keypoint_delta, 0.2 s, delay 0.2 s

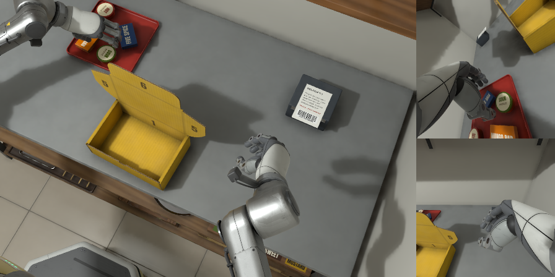R 78 977 349, -45 82 36, 63 1 77, 22, tips 15 32 134, 25 70 136, 6 70 135, -11 70 131. L -318 1157 760, 15 96 22, -98 12 15, 69, tips 12 -9 134, 25 -94 136, 6 -94 136, -11 -95 132. Base. Camera 1253, -1 93 37, 100 1 0

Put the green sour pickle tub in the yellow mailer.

R500500500503500503497500496t500500499i500501500m500500500r500500500 L499519500497501500505499499t500500500i500500500m500500500r500500500 B500500500
